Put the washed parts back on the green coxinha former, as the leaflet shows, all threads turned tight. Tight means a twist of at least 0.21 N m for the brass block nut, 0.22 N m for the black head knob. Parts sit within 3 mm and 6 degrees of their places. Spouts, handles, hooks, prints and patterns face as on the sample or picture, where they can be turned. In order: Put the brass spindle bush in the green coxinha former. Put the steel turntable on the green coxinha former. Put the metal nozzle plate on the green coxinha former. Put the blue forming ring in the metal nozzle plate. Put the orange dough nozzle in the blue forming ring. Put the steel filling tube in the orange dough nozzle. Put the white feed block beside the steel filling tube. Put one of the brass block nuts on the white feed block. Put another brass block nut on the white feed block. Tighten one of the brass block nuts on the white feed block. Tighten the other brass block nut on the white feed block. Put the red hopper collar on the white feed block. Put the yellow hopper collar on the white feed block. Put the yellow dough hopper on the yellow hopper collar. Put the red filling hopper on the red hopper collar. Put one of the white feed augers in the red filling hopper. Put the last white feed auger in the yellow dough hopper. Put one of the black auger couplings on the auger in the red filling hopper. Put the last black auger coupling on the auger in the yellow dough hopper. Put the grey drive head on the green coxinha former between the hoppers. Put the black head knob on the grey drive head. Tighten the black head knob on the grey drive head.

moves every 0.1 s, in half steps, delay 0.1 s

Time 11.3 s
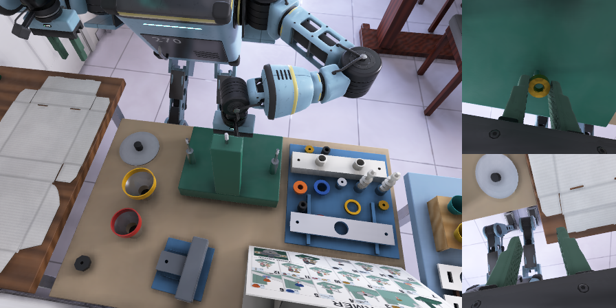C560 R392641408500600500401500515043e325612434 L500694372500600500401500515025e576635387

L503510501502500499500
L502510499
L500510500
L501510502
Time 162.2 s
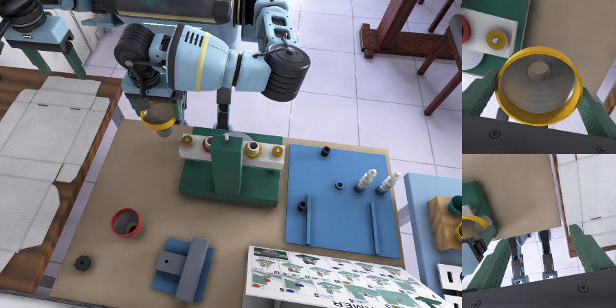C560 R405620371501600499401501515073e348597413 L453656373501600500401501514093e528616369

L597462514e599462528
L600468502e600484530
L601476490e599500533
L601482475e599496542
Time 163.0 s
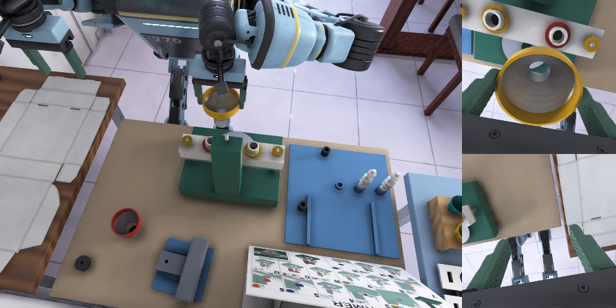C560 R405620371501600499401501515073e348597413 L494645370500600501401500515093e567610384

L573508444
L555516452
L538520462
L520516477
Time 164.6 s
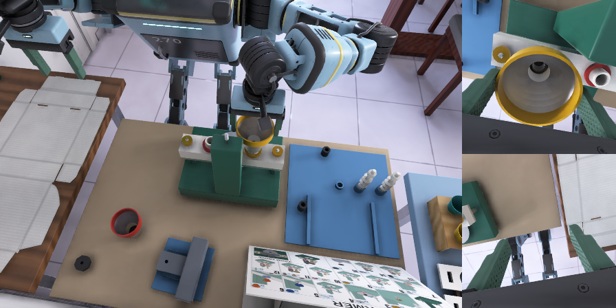C560 R405620371500600499401501515073e348597413 L513653356500600501401500514093e578618390

L500516500
L500518500
L500520500
L500520500
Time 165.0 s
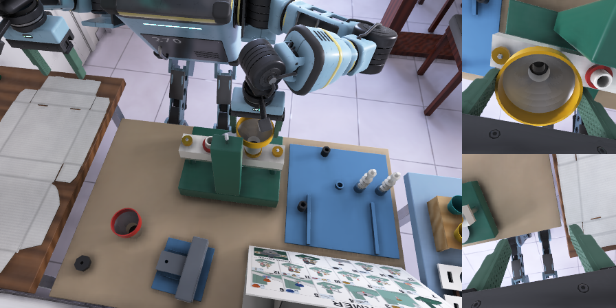C560 R405620371500600499401501515073e348597413 L513654356501600500401500514093e578619390

L500520500
L500518500
L500520500
L500524500
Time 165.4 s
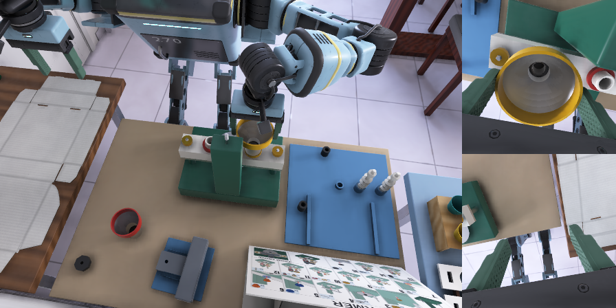C560 R405620372501600499401501515073e348597413 L513656356500600500401500514093e579620390

L500524500
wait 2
L500524500
L500528500
L500532500e500504500
L500534500
L500538500
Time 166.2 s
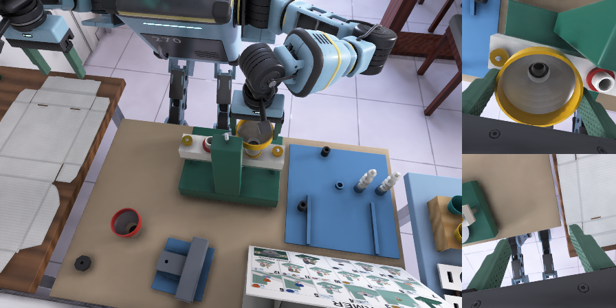C560 R405620372501600498401501515073e348597413 L513656356500600499401500514093e579620391

L500542500
L500546500504502498500
L500550500
L500554500
L500558500
L500560500
L502502495500500500500
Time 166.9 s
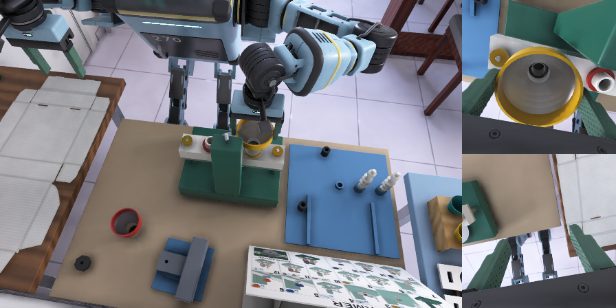C560 R405620372501600498401501515073e348597413 L513656356500600499401500514093e579620391

hold
hold
L500504500
hold
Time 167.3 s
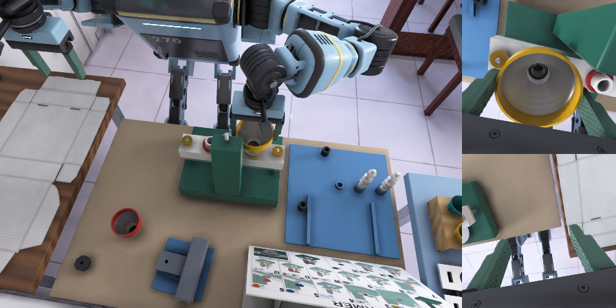C560 R405621371500600499401501515073e348597413 L513656355499600499401500514093e579620391

L500500500500500500500
hold
R500502500
hold
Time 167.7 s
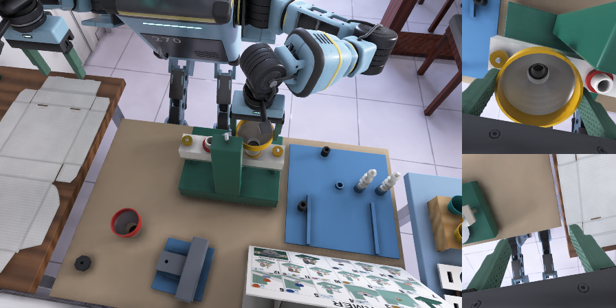C560 R405620371500600499401501515073e348597413 L513656355499600499401500514093e579620391

hold
L502500499500500500510
hold
hold
hold
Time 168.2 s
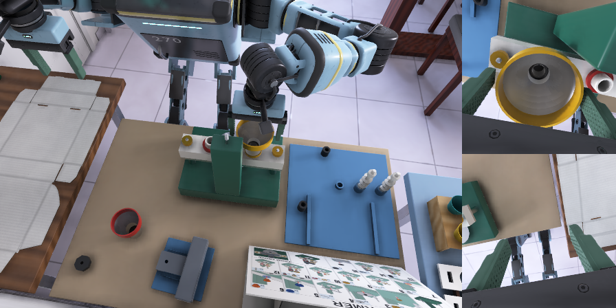C560 R405621371500600499401501515073e348597413 L513656355499600499401500514103e579620391

L500494500
L501484502
L499476503
L499474503
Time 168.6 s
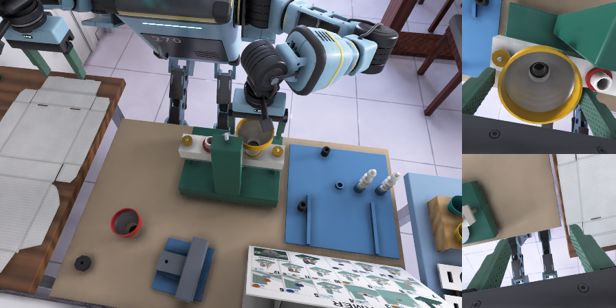C560 R405621371500600499401501515073e348597413 L513654355499600499401500514103e579619391

L500480500502500499500
L500490500
hold
hold
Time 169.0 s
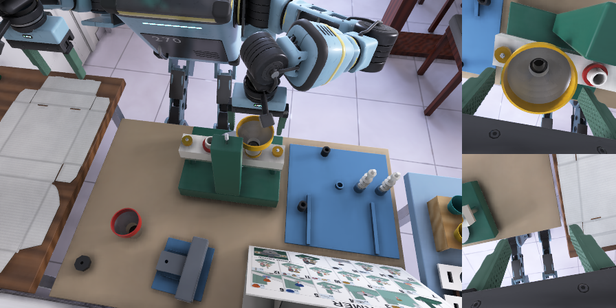C560 R405621371500600499401501515073e348597413 L513650355500600499401500514103e578618390

L500500500500500500479
hold
hold
hold
L500502500
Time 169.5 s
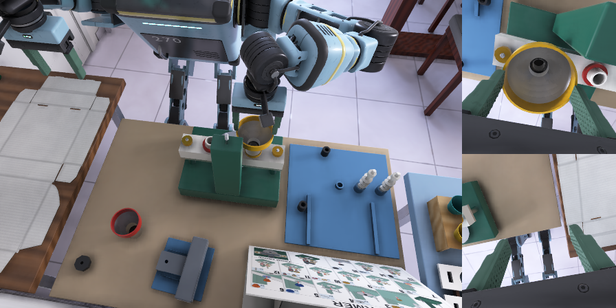C560 R405621371500600499401501515073e348597413 L513650355500600499401500514082e578618390

L500504500
L501508502
L501510502
L500512500
